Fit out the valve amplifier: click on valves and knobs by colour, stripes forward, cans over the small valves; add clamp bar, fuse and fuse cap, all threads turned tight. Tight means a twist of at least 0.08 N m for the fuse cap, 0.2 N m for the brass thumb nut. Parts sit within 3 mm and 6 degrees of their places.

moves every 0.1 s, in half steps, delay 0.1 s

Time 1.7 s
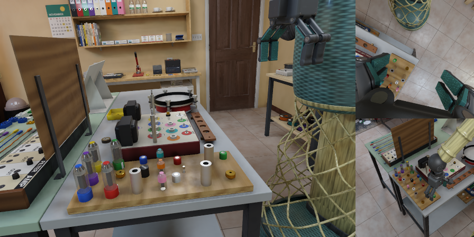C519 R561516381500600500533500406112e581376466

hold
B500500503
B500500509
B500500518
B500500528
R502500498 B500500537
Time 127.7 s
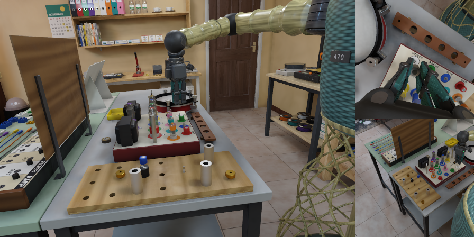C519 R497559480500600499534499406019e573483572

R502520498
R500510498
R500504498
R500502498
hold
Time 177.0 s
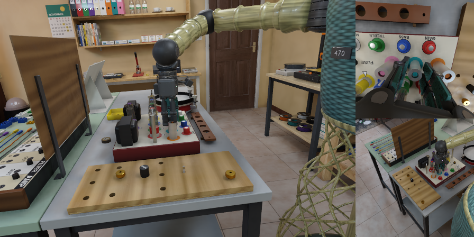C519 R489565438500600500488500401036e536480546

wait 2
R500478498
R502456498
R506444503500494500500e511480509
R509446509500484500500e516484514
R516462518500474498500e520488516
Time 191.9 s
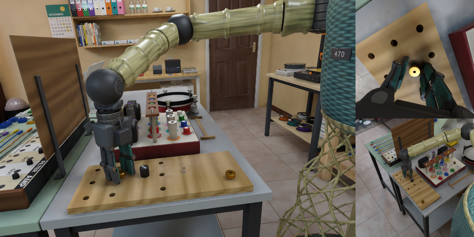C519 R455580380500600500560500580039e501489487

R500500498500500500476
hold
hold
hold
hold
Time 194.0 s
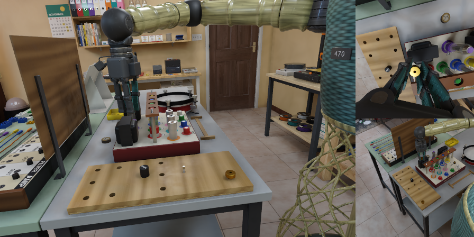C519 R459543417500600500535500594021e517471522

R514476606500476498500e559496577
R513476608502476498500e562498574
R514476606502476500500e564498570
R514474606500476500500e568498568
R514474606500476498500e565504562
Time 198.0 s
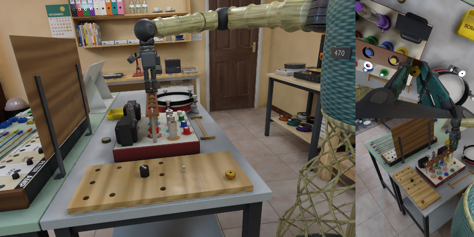C519 R467545486500600500483500599021e559476564

R500506500502600500500
R500506500502602500500
R500504500502602500500e500500500
R500504500502604500500
R500504500502604500500e502504502
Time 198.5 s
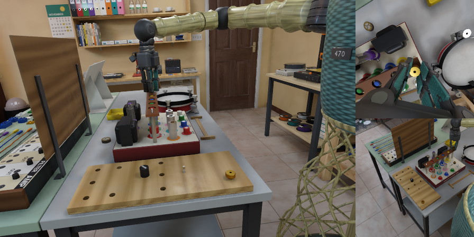C519 R467545486500600500564500577021e559476564

R500504498502604500500
R500504498502604500500
R500504498502604500500e500502500
R500504500502604500500
R500504500502604500500
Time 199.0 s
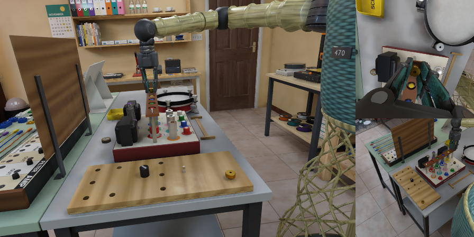C519 R467545486500600500600500491021e559476564

R500504498502602500500e496502498
R500504498502602500500
R500504500502602500500
R500504500502604500500e500500500
R500504500502604500500
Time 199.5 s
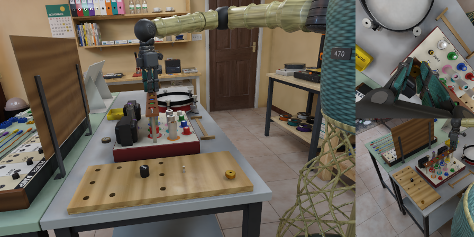C519 R467545486500600500550500413021e559475564

R500504500502604500500e496504498
R500504500502602500500
R500504500502604500500
R500504500502604500500e496502498
R500504500502602500500
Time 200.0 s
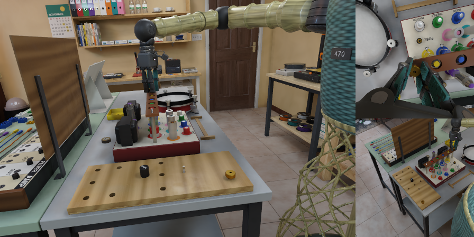C519 R467545486500600499456499410021e559475564

R500504500502602500500
R500504500502602500500e496504498
R500504500502604498500
R500504500502602500500
R500504500502602500500e500498500
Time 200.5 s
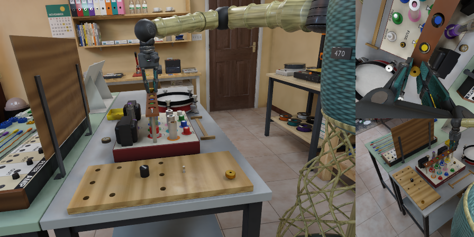C519 R467545486500600500401500484021e559475564

R500504500500572500500
R500502500500532500500
hold
hold
R500502500500500500512
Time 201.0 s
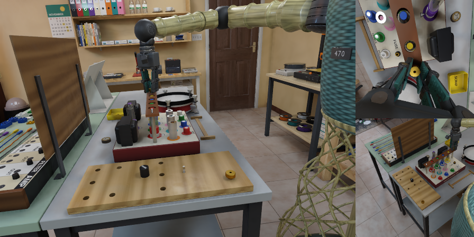C519 R467545486500600500407500536021e559475564

R500502500500494500500
R500500500500458498500
R500498498500420500500e496504498
R500498498500404500500
R502500498500402500500
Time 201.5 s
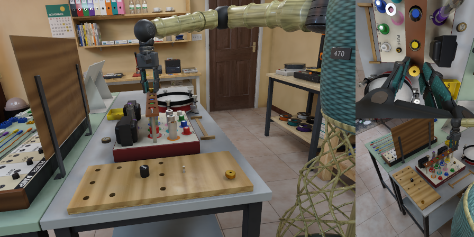C519 R467545486500600500400500505033e559475564

R500498498500400500500e500502500
R500498498500400500500
R502500500500402500500e500504500
R502500500498400500500
R500500498498400498500e502504502
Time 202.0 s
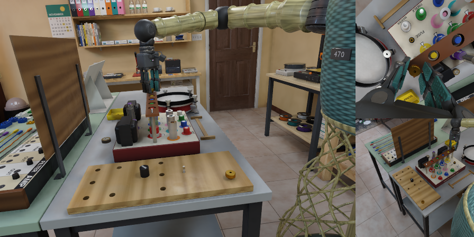C519 R467545486500600500437500423033e559475564

R500498498500400500500
R500500498500402500500
R500498498500400500500e500500500
R500498498500400500500
R502500500500400500500e500504500
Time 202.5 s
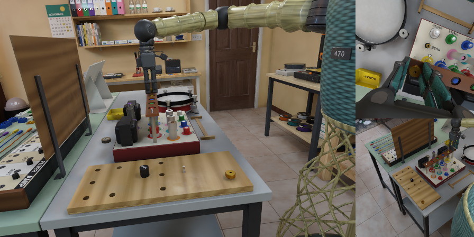C519 R467545486500600500526500403033e559476564

R500500500500402500500
R500500498500402500500e502504502
R500498498498400500500
R502500498498400498500
R500498498500402500500e500502500
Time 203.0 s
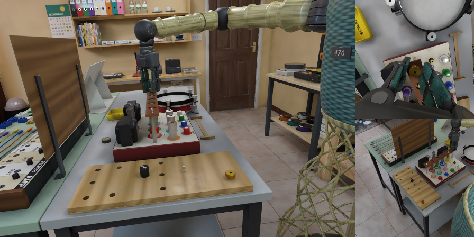C519 R467546486500600500594500465033e559476564

R500498498500402500500
R502500500500400500500e500506500
R500498500500400500500
R500500498498400500500
R500498498498402500500e500502500
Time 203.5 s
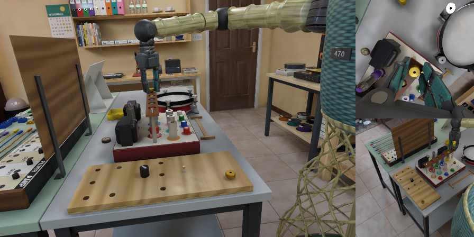C519 R467546487500600500584500555033e559476564

R502500498500400500500
R502500498500400500500e500502500
R500498498500400500500
R500498500498400500500e500504500
R500498498498420500500
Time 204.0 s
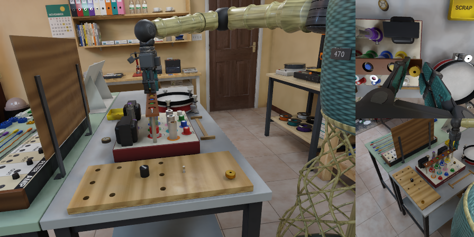C519 R467546486500600500504500600033e559476564

R500500500500460500500
hold
hold
R502498498500500500483
hold
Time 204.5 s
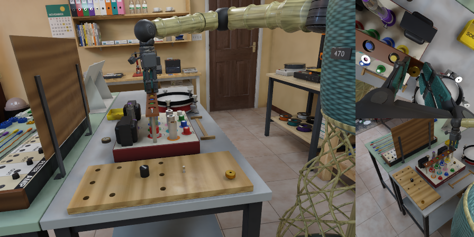C519 R467546486500600500468500595033e559477564

R500500498
hold
R500500500500520500500
R500500500500558500494e500502500
R500500500502588500500
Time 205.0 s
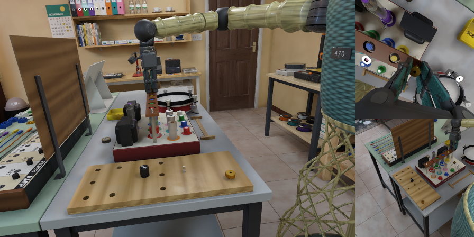C519 R467545486500600500474500597022e559477564

R500500500502598500500e496502498
R500500500502600500500
R500500500502600500500
R500500500502600500500e500500500
R500500500502600500500
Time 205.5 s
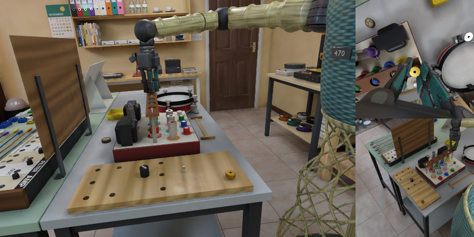C519 R467545486500600499559501581022e559476564

R500500500502598500500
R500500500502600500500e500498500
R500500500502600500500
R500500500502600500500e496502498
R500500500502600500500
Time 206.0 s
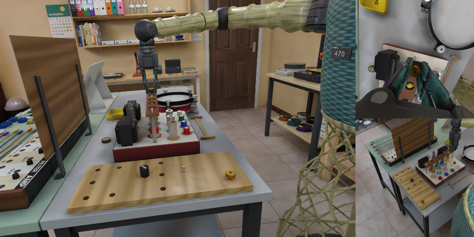C519 R467546486500600500600500500021e559476564

R500500500502600500500e496502498
R500500500502598500500
R500498500502598500500
R500498500502600500500e500500500
R500498500502600500500
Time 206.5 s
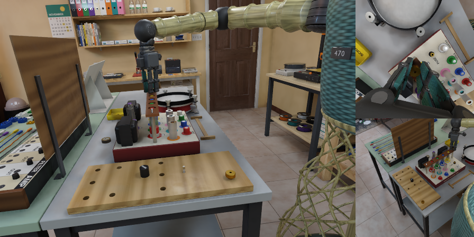C519 R467546486500600500559500419021e559476564

R500498500502598500500
R500498500502600500500e500498500
R500498500502600500500
R500498500502600500500e500498500
R500498500502600500500
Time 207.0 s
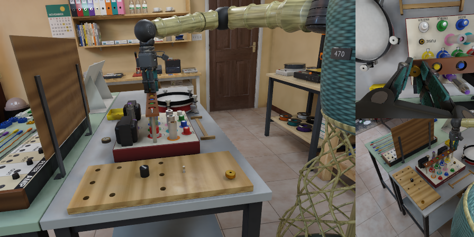C519 R467546486500600499469499405021e559476564

R500498500502600500500e496502498
R500498500502600500500
R500498500502600500500
R500498500502600500500e500500500
R500498500502598500500
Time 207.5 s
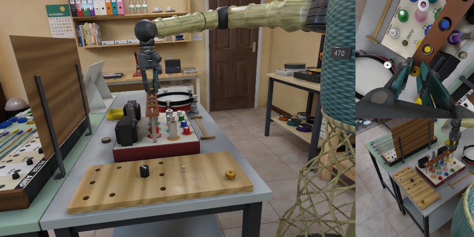C519 R467546486500600500405500470021e559475564

R500498500502596500500
R500498500502566500500
R500498500500526500500
hold
hold
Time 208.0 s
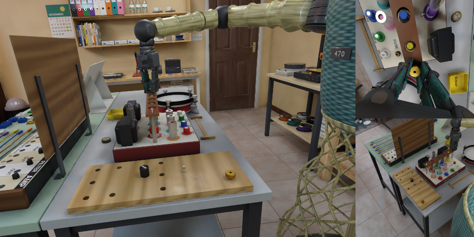C519 R467546486500600500407500536021e559475564

R500498500500500500512
hold
hold
hold
R500500498500484500500e498510500
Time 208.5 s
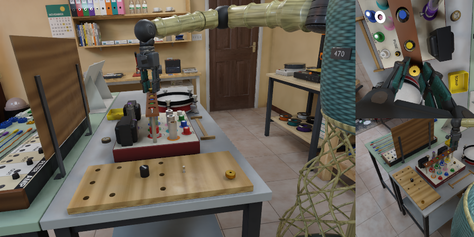C519 R467545487500600500407500536034e559474564

R500500498500444500500
R502500498500414500500
R502498498500402500500e500504500
R500498498500400500500
R500500498500400500500
